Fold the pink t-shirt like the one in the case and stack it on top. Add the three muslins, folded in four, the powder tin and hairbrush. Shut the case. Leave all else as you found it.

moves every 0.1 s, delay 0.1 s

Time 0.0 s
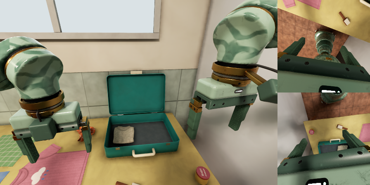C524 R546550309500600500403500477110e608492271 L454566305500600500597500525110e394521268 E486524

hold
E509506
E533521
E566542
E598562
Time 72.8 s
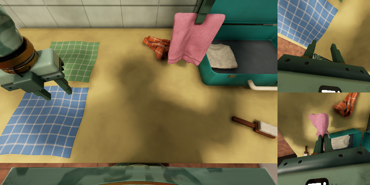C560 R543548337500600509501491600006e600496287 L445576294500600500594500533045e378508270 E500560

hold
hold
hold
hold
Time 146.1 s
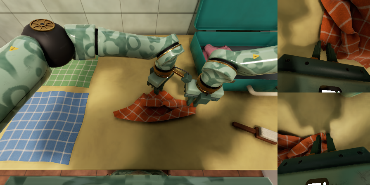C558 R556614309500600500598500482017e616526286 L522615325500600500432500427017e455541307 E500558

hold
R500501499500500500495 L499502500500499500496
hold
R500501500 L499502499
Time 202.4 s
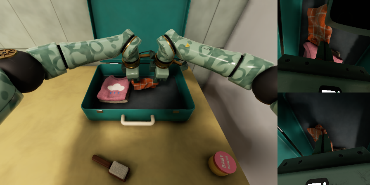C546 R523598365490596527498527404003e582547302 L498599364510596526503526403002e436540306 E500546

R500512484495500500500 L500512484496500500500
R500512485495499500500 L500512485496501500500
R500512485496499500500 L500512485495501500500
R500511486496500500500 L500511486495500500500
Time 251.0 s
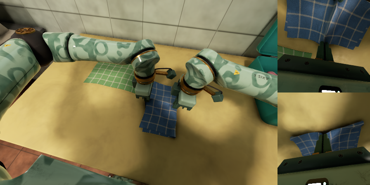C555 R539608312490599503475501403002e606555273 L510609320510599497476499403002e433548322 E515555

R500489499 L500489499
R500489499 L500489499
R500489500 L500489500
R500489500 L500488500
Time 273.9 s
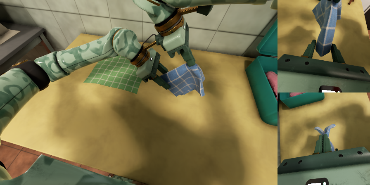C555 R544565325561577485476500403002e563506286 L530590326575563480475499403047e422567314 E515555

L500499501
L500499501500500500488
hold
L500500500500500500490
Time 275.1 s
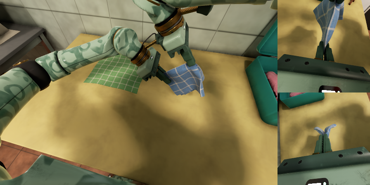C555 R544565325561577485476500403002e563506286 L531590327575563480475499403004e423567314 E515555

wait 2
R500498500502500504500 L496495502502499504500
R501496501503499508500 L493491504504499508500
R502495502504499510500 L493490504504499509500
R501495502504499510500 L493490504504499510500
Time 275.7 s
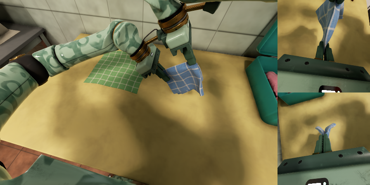C555 R544564326555583488477502403002e567506286 L529588329570569483476501403004e423563316 E515555

R501496502504500509500 L493489504504499510500
R501496502504500509500 L493489504504499510500
R501496502504499509500 L494489504504499510500
R501495501504499509500 L494489504504499510500
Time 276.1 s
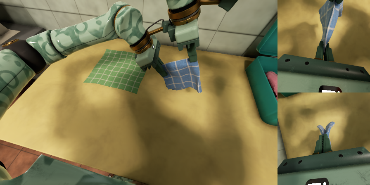C555 R545562327543590494477505403002e576507285 L525583331559580489478503403004e424554319 E515555

R501495501504499510500 L495489503504499509500
R501496502504499510500 L495488503504499509500
R502496502504500509500 L496487503504499510500
R502496502504500509500 L496487504504500510500
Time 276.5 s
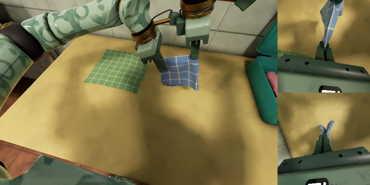C555 R545560328527596501477508403002e587510282 L523577333545589496479506402004e429543322 E515555

R501496502504500509500 L496488504504500510500
R501496502504500509500 L497487503504499509500
R501495501504500510500 L497487503504499509500
R501495501504499510500 L496487503504500510500
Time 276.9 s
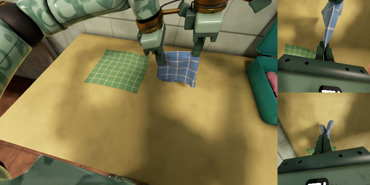C555 R546558329513599508476511404002e595514280 L521572335532595502479509403004e434533323 E515555

R501496502504500509500 L497486503505500510500
R501496502504500509500 L497486503505499509500
R501495502505500509500 L497485503504499509500
R501496501504500509500 L498486502504500509500
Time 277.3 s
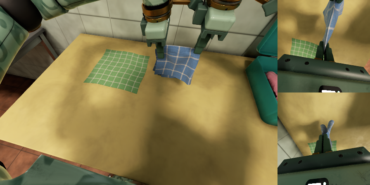C555 R546556330499599514475514404002e601519278 L520565337518598508478512403004e440523323 E515555

R501497500502500506500 L499491501503500506500
R500499500
hold
hold
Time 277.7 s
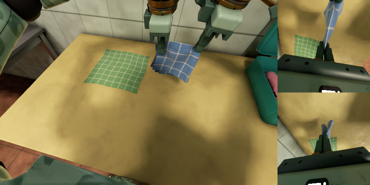C555 R547556331494599516474514404002e603521277 L520563337513599511477513404004e442519322 E515555

hold
hold
hold
hold
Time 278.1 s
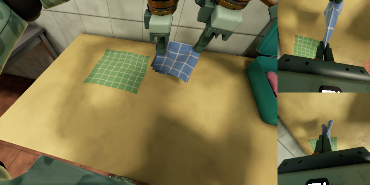C555 R547556331494599516474514404002e603521277 L520563337513599511477513404004e442519322 E515555

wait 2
B500499500
B500494500
B500488500
R502499499501500500500 B500482500
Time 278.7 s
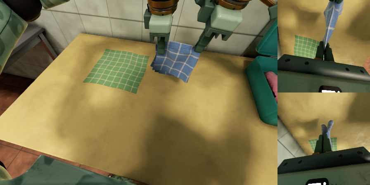C555 R547556331494599516474514404002e603521277 L520563337513599511477513404004e443519322 E515555

B500476501
B500470501
B500465501
B500460501
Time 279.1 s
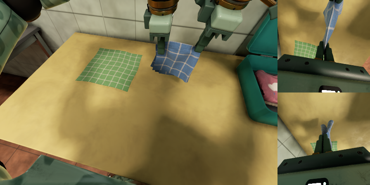C555 R547556331494598517474515405002e602521277 L520563337513599511477513404004e441519322 E515555

B500456501
B500452501
B500447501
B500444501
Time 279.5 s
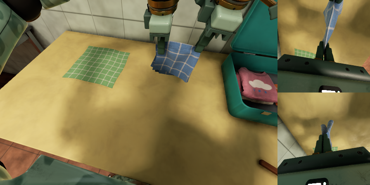C555 R547556331494598517474515405002e604521277 L520563337513599511477513404004e442519322 E515555

B500441501
B500438501
B500436501
B500436501
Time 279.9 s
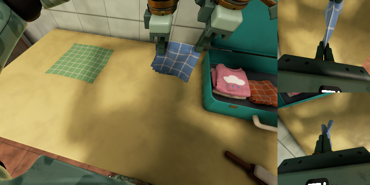C555 R547556331494598517474515405002e600521278 L520563337513599511477513404004e439519323 E515555

B501435502
B501433502
B500434501
B500434501
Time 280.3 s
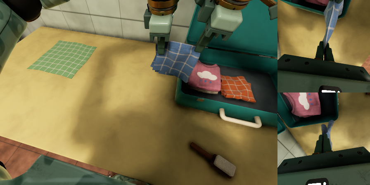C555 R547556331494598517474515405002e603521277 L520563337513599511477513404004e442519322 E515555

B500435501
B500437501
B500441501
B500444502
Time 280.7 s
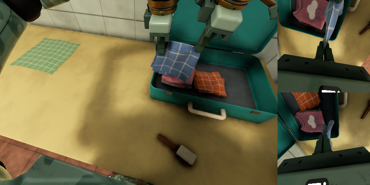C555 R547556331494598517474515405002e603521277 L520563337513599511477513404004e442519322 E515555

B500446502
B500450501
B500454501
B500458500
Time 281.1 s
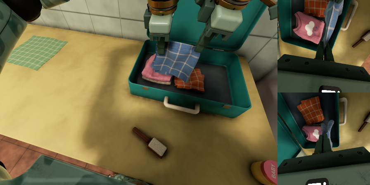C555 R546556331494598517474515405002e603521277 L520563337513599511477513404004e442519322 E515555

B500463500
L499499500 B500468501
B500474501
B500480500
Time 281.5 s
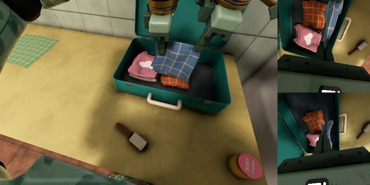C555 R546556331494598517474515405002e602521277 L520563337513599511477513404004e440519322 E515555

B500485500
B500491501
hold
hold
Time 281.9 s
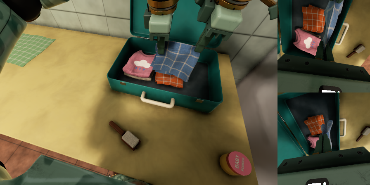C555 R546556331494598517474515405002e603521277 L520563337513599511477513404004e442519322 E515555

hold
hold
hold
hold
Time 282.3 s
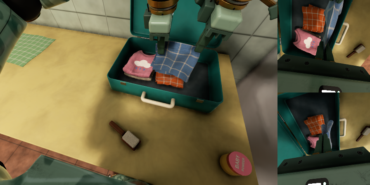C555 R547556331494598517474515405002e603521277 L520563337513599511477513404004e442519322 E515555

E497499
E481491
E457480
E441473
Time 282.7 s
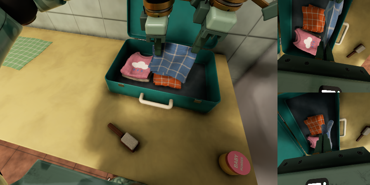C553 R539556333493598516481515403002e600521283 L512564338512599512484513402004e436520317 E511553

E446475
hold
hold
hold
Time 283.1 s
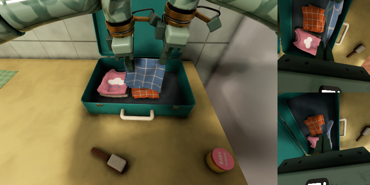C548 R521558337490598515498515401002e589523299 L493565337510599513502513401004e422521303 E501548

hold
hold
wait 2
R505500516502500500500 L505500516502500500500
R510500532504501500500 L511500533504500500500
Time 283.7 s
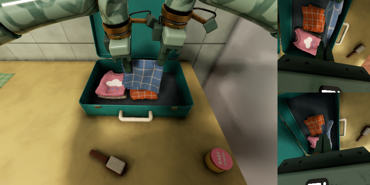C548 R521558340490598516499516401002e589523300 L493565340510598515503515401004e423521303 E500548

R512501537504501500500 L513501538505501500500
R510501535505501500500 L511502536506501500500
R508501532506502500500 L509502533506500499500
R507502529506502500500 L507502531506500499500
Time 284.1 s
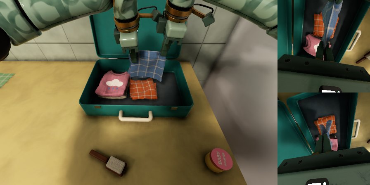C548 R525559356490597522497522402002e586523301 L498566356510597522502521402004e433522304 E500548

R505503527505501501500 L506503529506500500500
R503504526505501501500 L504505526506500500500
R501507524507501500500 L502509524507500499500
R500511523508501500500 L501512524508500499500
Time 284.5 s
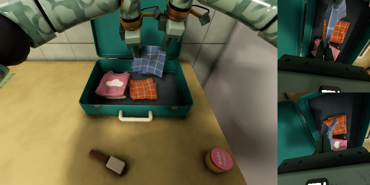C548 R527561367490595529495529404002e583526302 L499569368510595530502530405004e439525305 E500548

R499517521508500500500 L501517523509499500500
R500521519508500500500 L501522520509499500500
R499521515508501500500 L501522515509499500500
R499519510508501500500 L500520510509499499500
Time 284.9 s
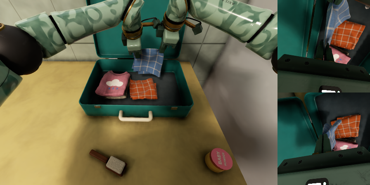C548 R527570376491591540495540408002e582532303 L500578377510591541503541409004e441532306 E500548

R500517504506500500500 L500517505506500499500
R500515500503500501500 L500515502504500500500
R500513499502500501500 L500513501503499500500
R500511499502500500500 L500512500503499500500
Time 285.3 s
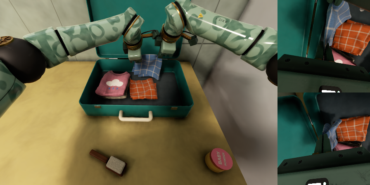C548 R527577377491589545494545411002e584537303 L500585379510588547504547412004e439536306 E500548

R500510497 L500509498
R500509495 L500508497502500500500
R500508490499500500500 L500508493
R500507486 L499507489
